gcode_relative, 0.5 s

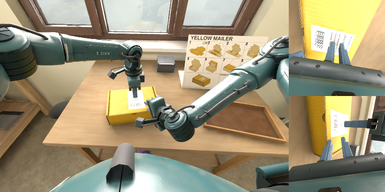R 417 -72 869, 80 24 -54, 49 24 84, 24. L 509 -22 860, 0 0 -100, 100 1 0, 12. Base. Head -8 46. Camera 109 -11 1257, 69 -10 -72, -14 -99 0

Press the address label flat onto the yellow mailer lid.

T1 G91 G1 X6.0 Y-71.3 Z11.5 A9.6 B6.6 C14.1 S37.9
T2 G91 G1 X-11.4 Y-0.2 Z-11.5 A0.0 B0.2 C0.1 S12.2
